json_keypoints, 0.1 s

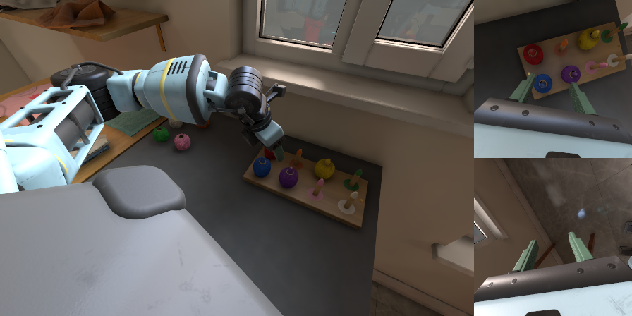R 312 -376 655, 49 0 -87, -87 1 -49, 60. L 539 289 878, 42 -10 -90, -22 -98 1, 67. Base. Head 46 46. Camera 186 58 1264, 49 50 -72, 72 -70 0
{"right": {"points": [253.8, -376.9, 760.2, 347.2, -376.8, 674.8, 276.8, -375.9, 635.8]}, "left": {"points": [488.5, 301.4, 986.1, 529.1, 246.5, 878.2, 548.5, 331.8, 877.5]}, "base": [0.0, 0.0, 0.000], "head": [0.799, 0.799]}

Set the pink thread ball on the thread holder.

{"right": {"points": [253.8, -376.9, 759.9, 347.1, -376.8, 674.4, 276.7, -375.9, 635.4]}, "left": {"points": [476.5, 328.2, 984.1, 521.7, 277.1, 876.2, 533.6, 363.7, 875.5]}, "base": [0.0, 0.1, 0.000]}
